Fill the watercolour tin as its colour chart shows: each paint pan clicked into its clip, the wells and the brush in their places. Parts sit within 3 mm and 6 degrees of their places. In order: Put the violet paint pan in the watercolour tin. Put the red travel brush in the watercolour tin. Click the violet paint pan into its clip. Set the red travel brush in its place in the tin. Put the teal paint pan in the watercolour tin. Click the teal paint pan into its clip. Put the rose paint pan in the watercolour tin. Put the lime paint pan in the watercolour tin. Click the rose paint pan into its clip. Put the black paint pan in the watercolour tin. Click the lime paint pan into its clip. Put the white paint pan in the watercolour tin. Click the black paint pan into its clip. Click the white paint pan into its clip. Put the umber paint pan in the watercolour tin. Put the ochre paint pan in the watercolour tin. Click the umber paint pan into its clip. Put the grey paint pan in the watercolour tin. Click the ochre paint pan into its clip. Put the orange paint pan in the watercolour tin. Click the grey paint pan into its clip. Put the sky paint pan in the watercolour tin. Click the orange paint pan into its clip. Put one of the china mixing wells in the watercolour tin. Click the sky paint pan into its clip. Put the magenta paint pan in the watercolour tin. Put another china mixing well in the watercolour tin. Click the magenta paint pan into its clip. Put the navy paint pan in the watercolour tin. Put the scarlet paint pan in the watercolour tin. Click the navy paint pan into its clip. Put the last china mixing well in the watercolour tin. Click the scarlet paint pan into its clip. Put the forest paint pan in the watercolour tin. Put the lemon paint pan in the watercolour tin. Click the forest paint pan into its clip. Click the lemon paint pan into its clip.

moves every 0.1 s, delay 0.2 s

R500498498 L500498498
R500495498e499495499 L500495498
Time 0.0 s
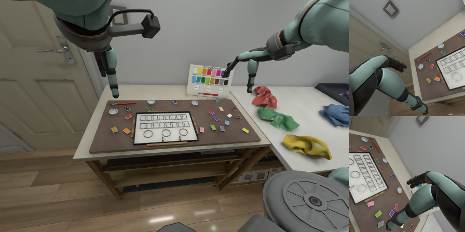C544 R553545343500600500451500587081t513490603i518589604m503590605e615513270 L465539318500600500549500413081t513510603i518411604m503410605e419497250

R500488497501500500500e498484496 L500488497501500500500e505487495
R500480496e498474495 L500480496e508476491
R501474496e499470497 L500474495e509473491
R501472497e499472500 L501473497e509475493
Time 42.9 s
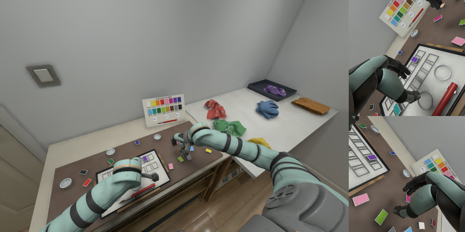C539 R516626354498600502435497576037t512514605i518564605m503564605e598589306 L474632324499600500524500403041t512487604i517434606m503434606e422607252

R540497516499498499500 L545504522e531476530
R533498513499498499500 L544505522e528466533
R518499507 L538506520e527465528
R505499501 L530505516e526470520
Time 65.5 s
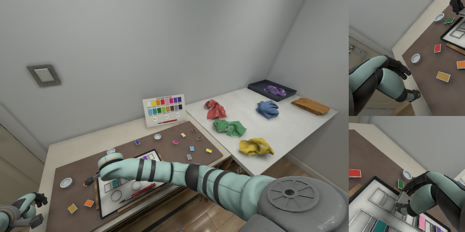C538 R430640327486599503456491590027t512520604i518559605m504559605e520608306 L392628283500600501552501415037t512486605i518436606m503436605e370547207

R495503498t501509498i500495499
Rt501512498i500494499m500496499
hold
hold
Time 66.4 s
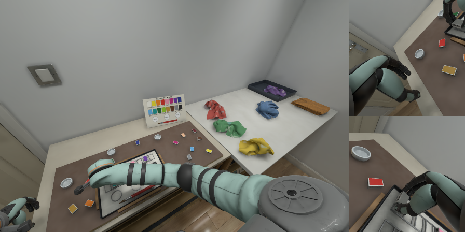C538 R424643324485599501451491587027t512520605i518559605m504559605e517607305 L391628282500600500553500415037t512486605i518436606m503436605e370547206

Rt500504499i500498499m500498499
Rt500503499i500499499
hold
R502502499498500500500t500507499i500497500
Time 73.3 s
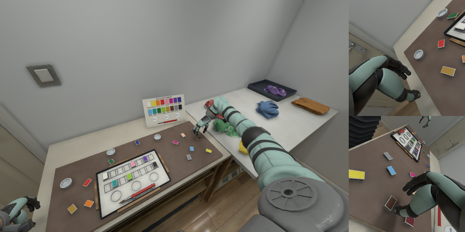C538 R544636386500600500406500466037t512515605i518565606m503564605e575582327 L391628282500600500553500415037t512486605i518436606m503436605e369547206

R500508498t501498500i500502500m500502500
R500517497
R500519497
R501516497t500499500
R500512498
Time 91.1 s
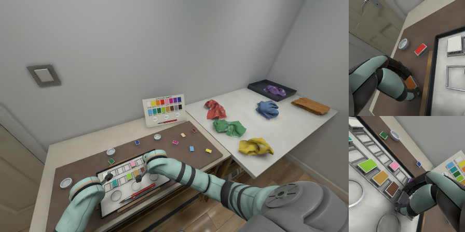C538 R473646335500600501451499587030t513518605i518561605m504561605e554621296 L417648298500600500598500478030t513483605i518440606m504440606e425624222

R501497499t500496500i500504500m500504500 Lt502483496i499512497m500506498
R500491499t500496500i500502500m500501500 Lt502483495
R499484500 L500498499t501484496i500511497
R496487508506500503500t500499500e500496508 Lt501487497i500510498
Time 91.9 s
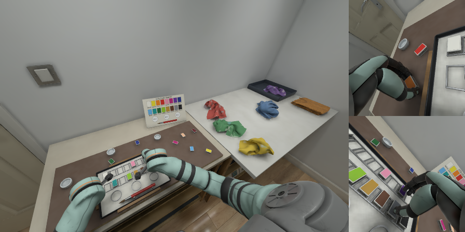C538 R470643341494599512451487586038t513514605i518564606m504564605e555619299 L417648298500600500598500478027t512481604i518442605m504442605e425624222

R501508500t500501500 L500498500t501494499i499504499
R500499501 L502490505500502500500t501495499
R502489502501501500500 L505480510500505500500i500503499m500501499
R514482507500504500500 L509478515502510501500t500496499
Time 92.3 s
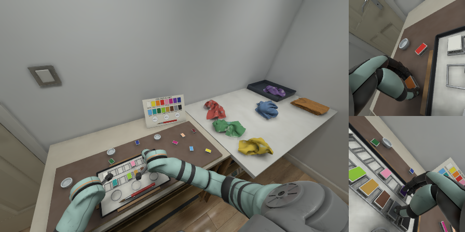C538 R470643341494599511451487586037t513515604i518564606m504564605e555620300 L417646299500600500597500477028t512482604i518442605m504442605e425624224

R530481511499507500500 L514479519503515501500t500494499e485491514
R541485514498510499500e522497500 L517484521503517501500t501491498i500506499m500503499
R547490518498511498500 L517489524504518501500t501487497i499508498m500504499
R549494521497511498500 L517493526504518500500t501486497i499509498
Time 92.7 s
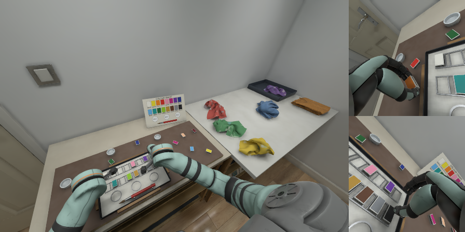C538 R484636347496599510461490592037t513515604i518564606m504565605e561619299 L424637308499600504589503454027t512482604i518442605m504441605e421621229

R549496521497511499500 L517496527503518499500m500504499
R549497521497512499500 L517498527504518499500t501488498
R549497520497512498500e525492498 L517500526504518499500i500508498
R549498519497511498500 L517504525504518499500t501490498
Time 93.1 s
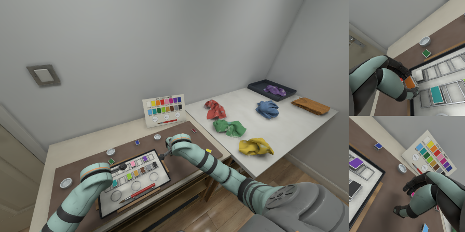C538 R506635356498600505478495597037t513515604i518564606m504565605e572617296 L431637320501600509573506432027t512481604i518442605m504442605e413614236

R549499520497511499500 L516507525504517498500t501491498i500506498m500503499
R544501518497510499500 L513511520504516498500t501492499i500506499e488486511
R537503515498509499500 L509514514503515498500t501492499i500505500m500502500
R522501508 L503509507502509498500i500505499
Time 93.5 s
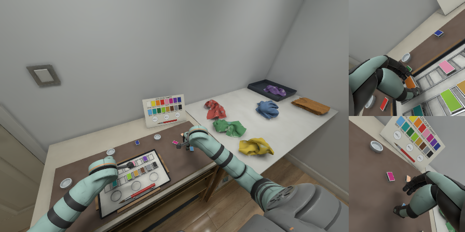C538 R525635363500600500491500600037t513515604i518564606m504565605e583613295 L438640330504599513556508418027t512481604i518442605m504442605e408607242

R506499501500502500500 L500502501t501492499
Lt501495499i499504499
Lt501496499i499503499m500502499
Lt501497499m500501499
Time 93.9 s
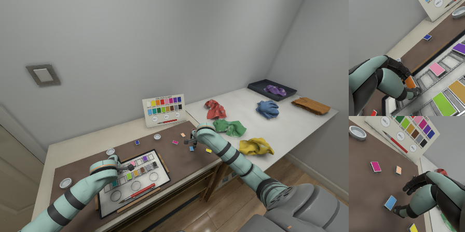C538 R531636366500600500497500600037t513515604i518564605m504565605e585612294 L439643332507599514550509414028t512482605i518442605m504442605e407606243

Li500502500
R499502499t500498500i500502500m500502500 L500501500500501500500t501493499i500504500m500501500
R498508499 L499506500t501489498i500506499m500503500
R498513499t500498500 L498507498501501500500t501487497i500508498m500504499
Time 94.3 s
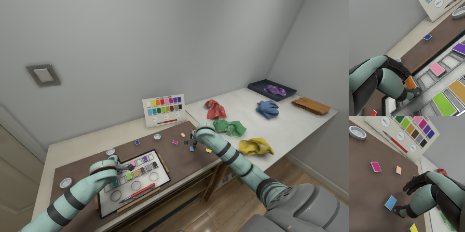C538 R530637366500600500496500600038t513514604i518565606m504565605e585612294 L439643332507599514549509413028t513482604i518442606m504441605e407606243

R498514498 L498503496t500490498
R498512498501500499500 L499500496498501500500t500492499i500506499m500503499
R499510499 L500500498493500503500t500494499i500505499m500502499
R499508499 L501501500491500505500t500495499i500504499
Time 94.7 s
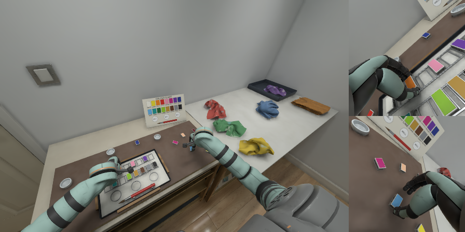C538 R530643366500600500497500600041t513513604i518566605m504566605e584614293 L438645332507599513548508413027t513481604i518442606m504442605e406606242

R500507499 L501501501492500504500t500496499i500503499m500501499
R500504499 L501500500494500503500m500501500
Lt500494499
Lt501490499i499506499m500503500
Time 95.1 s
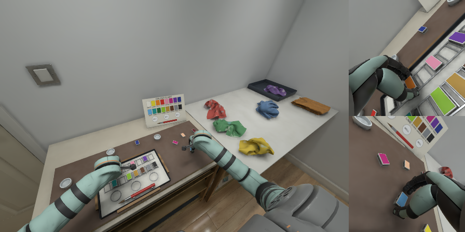C539 R529647366501600500497500600041t513513604i518566605m504566605e584614292 L438646332500600501548500412028t512482604i518442605m504441605e410605247

L500499499500500500500t501488498i499508498m500505499
hold
R500499499t500505500i500495500m500495500 Lt501494499i500505499m500502499
R500500499 Lt500499500i501500500m501500500
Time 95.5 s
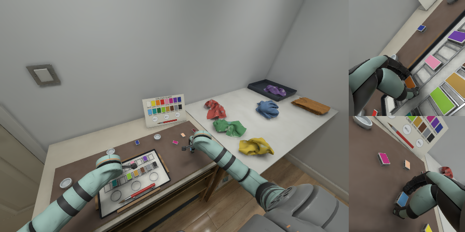C538 R530647366501600500497500600041t513513604i518566605m504566605e584614292 L439646332500600500548500412027t512481604i517442605m503441605e410604247

Rt500505500i500495500m500495500 L499500499t500501500i500499500m500499500
Rt500505500i500496500m500495500 Lt500502500i500498500m500498500
Rt500506499i499496499m500498500 Lt500502500i500497500m500497500
Rt501515497i499490498m500496499 L500498499t500503500i500497500m500497500
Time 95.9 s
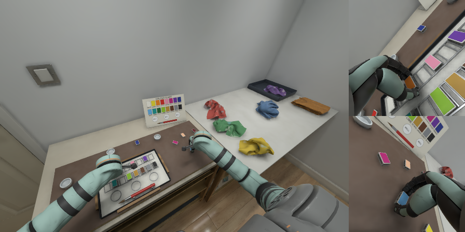C538 R530647366501600500497500600030t513518605i518560606m504561605e584614292 L438647332500600500548500412030t512483605i518441605m504440605e410604247

Rt502523492i499484495m500493497 L500493498t500504500i500497500m500497500
Rt502521493i500486496 L500486498t500502500i500497500m500497500
Rt502519494m500493498 L502485495497500498500m500498500
Rt501517496i500487497 L508491486490499495500e502497504
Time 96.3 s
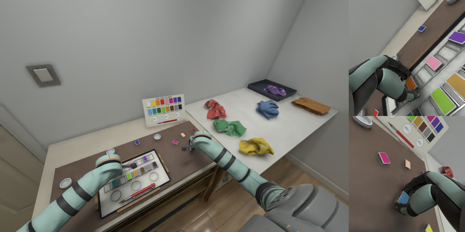C538 R530647366501600500497500600026t513521604i518559605m504559605e584614291 L438644332500600500548500412037t512486605i518437606m504437605e410604247

R496494497t501515496i499489497m500494498 L509499484488499495500t501499500e505500503
R489486493500499500500t501513497i499491498m500495499 L505508491493499497500e505502501
R478481487500498501500t501510498i499493499m500497500 L501511497
R466481480501496502500t501508499i500494499e484506504 L500510497
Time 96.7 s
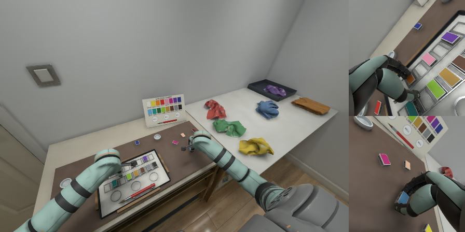C538 R527645365500600500496500600026t512520604i518558605m504559605e583615292 L441643327506599488549487414037t513486605i518436605m504436605e411604248

R458485477501494502500t501507499i500495499 L500504497
R455489476501493501500t501506499i500496499m500498499 L500494497
R454491475500493502500t500505499i500497499m500499499 L493486497499503500500
R455492474500494502500t500504499i500498499 L479480495501510500500
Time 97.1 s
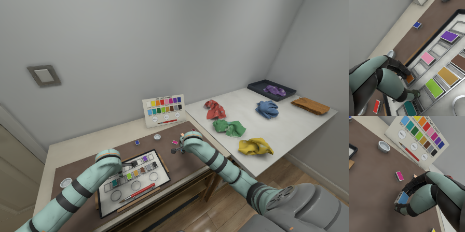C538 R510639355498600502488498599027t513519605i518559605m504559605e574618293 L441643327506599488549487414038t513485605i518435605m504435605e411604248

R455493473501494502500e471507500 L467482491502515501500
R454494473501493502500t501507499i500495500m500498500e472505501 L459487489503516501500
R454496473501493503500t501512498i500492499m500496499e470505500 L455492489503517500500
R455497474500494503500t501515497i500490498m500495499e470504499 L454494490503518500500
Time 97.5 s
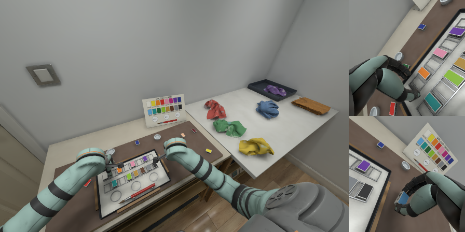C538 R490636344495600502478497598028t513519604i518559605m504560605e560622293 L428636324503599490531490406037t513485605i518435606m504435605e399600241

R455498475500494502500t501512497i500492498m500496499e469502499 L455496490503518501500
R455499475501493502500t501510498e470500499 L454497490503518500500
R456499474500493503500t500507499i499495499e471499500 L454498490503518500500
R456500473500493503500t500506499i499496499m500498499e475493510 L455498490503518500500
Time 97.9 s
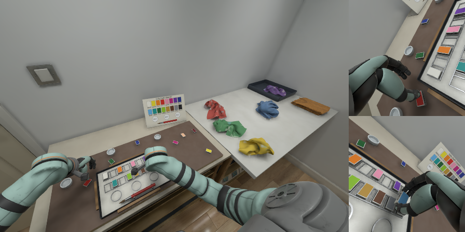C538 R470636333492600503469495595027t513520605i518558606m504559605e547623292 L408635320500600494504494400037t513485605i518436606m504435605e387594229

R456501474500494503500t500505499i500497499e477485522 L457500490503517500500
R457502475500494503500t500504499m500499500e476481526 L461502491503515500500
R457504476500493503500i500497500e472484517 L471502494503512500500
R458506477500493503500t501506499i500496500m500498500e470489505 L487501497
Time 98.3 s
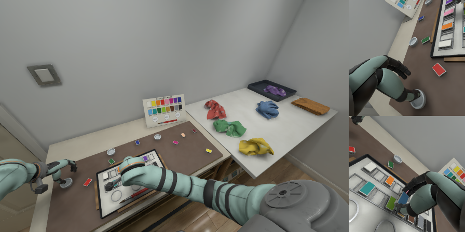C538 R449637322488599502460493591028t512519605i518559605m504559605e535618299 L389635316500600499478499402037t513485605i518436606m504435605e381590222

R463507479499494503500t501509498i499495499m500497499e473492499 L498499498
R473509484499496502500t501508499e480493499 L502498499
R484508490500497502500t501506499i500496499
R495504496
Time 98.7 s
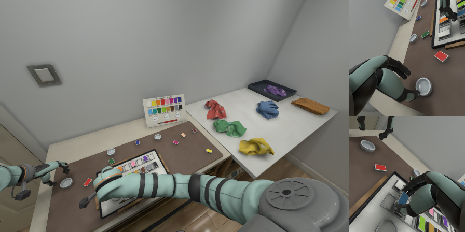C538 R433641313486599501453492588027t512519604i518558606m503559605e524614299 L385636316500600501474501404037t513485605i518436606m504435605e381590221

R500500499m500498500
Rt500506499
hold
Rt500505499i500497499
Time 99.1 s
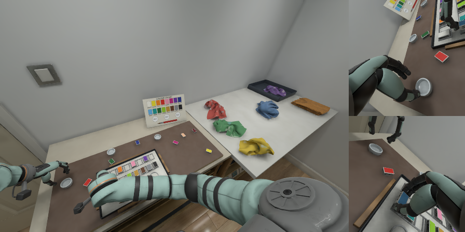C538 R430643312484599501452491587027t513519605i518558606m503559605e523614299 L385636316500600500474500404037t513485605i518436606m504435605e381590221

hold
R502498500t500504499m500499499
Rt500506499m500498499 L502499499
R502499500t500508498i499495499
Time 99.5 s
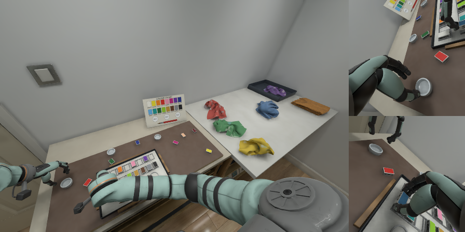C538 R431643312484599501452491587028t513518604i518558605m503559605e523614299 L385636316500600500474500404037t513485605i518436606m504435605e381590221

R502499500t501511498i499494499m500497499
Rt501512498i499493499m500496499
Rt501512498 Lt500502500i500498500m500498500
R502503500t501511498 L503504500t500508500i500493500m500493500
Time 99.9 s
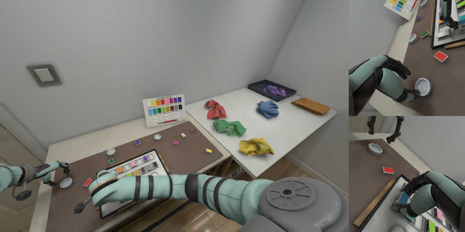C538 R431643312484599501452491587027t512519604i518559605m503559605e523614299 L385636315500600500474500404037t513485605i518436606m504435605e381590221

R503507500500501500500t501509498i500494498m500497499 L504511499t500508500i500492500m500492500
R505505500t501507499i500495499 L503514499499501500500
R505501499501500499500t500505499i500496499m500498499 L502513499
R503500499500500495500t500505499 L502511499
